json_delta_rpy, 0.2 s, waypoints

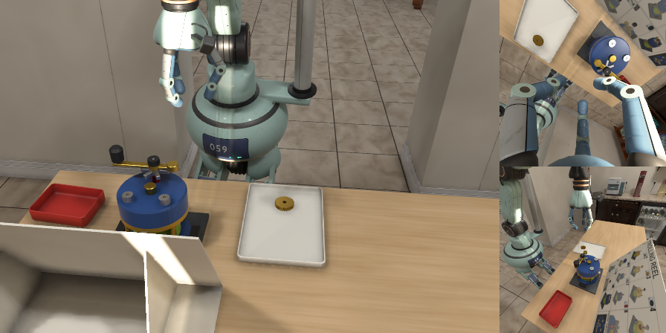R 491 65 305, -1 -1 -100, 25 -97 0, 45, tips 0 -37 147, 24 14 147, -24 14 147. Base. Camera 1197 334 661, -80 -18 -57, -22 98 0

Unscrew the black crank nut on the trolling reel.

{"arm": {"position": {"x": 17.4, "y": -20.5, "z": -8.4}, "rotation": {"roll": -0.1, "pitch": -0.6, "yaw": -26.2}, "grip": 0.23, "thumb": {"thumb_x": 0.0, "thumb_y": 12.0, "thumb_z": 0.0}, "index": {"index_x": -3.7, "index_y": -2.4, "index_z": 0.0}, "middle": {"middle_x": 3.7, "middle_y": -2.3, "middle_z": 0.0}}}
